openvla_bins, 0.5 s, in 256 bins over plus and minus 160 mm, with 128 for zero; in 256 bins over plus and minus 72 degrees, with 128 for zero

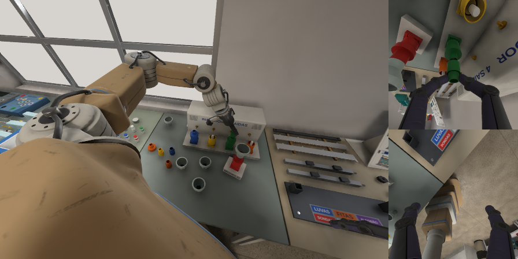R 369 268 257, -9 73 68, 45 64 -62, 126, tips 0 -74 146, 0 74 147. L 193 2 623, 52 52 68, -19 -70 69, 16, tips 0 17 145, 0 -15 146. Base. Head 48 45. Camera 608, 0 -70 -72

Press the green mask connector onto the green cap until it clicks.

128 128 128 128 128 128 255 128 128 128 128 128 128 127 139 139 128 128 128 2 128 128 128 128 128 128 128 128 128 128 128
